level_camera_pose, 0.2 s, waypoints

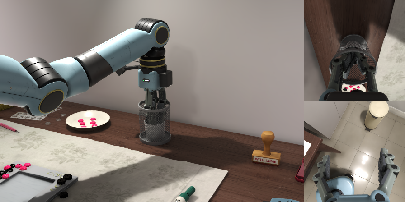R 160 331 53, 55 84 -4, -2 -4 -100, 104. L -6 448 1039, 0 100 0, -48 0 -88, 0. Camera 1248, -1 35 94, 100 3 0
R540583263555584496498496400104 L498612510500600500452500412000

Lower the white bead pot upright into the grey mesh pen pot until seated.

L498612509500600500452500412001
